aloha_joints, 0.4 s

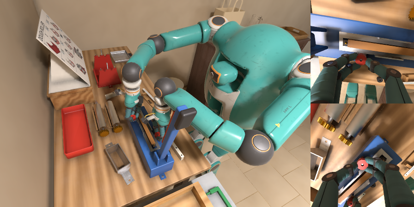R joints 83 30 -60 71 -105 94 11, 542 -64 94, 0 0 -100, -72 -70 1, 13, tips 0 -17 144, 12 14 146, -12 12 146. L joints 76 34 -56 92 -108 99 -17, 472 62 94, 1 0 -100, 9 -100 0, 12, tips 0 15 144, 12 -18 146, -12 -10 145. Torso joints 475. Base. Camera 695 435 654, -34 -66 -67, -91 40 7
[1.321, 0.597, -0.980, 1.611, -1.886, 1.734, -0.297, 0.09, 0.000, 0.015, 0.144, 0.012, -0.018, 0.146, -0.012, -0.010, 0.145, 1.444, 0.523, -1.049, 1.241, -1.836, 1.647, 0.189, 0.11, 0.000, -0.017, 0.144, 0.012, 0.014, 0.146, -0.012, 0.012, 0.146, 0.475, 0.000, 0.000, 0.000]

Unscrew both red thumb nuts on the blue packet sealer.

[1.309, 0.588, -0.956, 1.604, -1.903, 1.753, 0.595, 0.00, 0.000, -0.020, 0.121, 0.012, 0.016, 0.129, -0.012, 0.011, 0.133, 1.478, 0.545, -1.115, 1.258, -1.780, 1.608, -0.682, 0.00, 0.000, 0.018, 0.122, 0.012, -0.016, 0.130, -0.012, -0.016, 0.130, 0.475, 0.000, 0.000, 0.001]
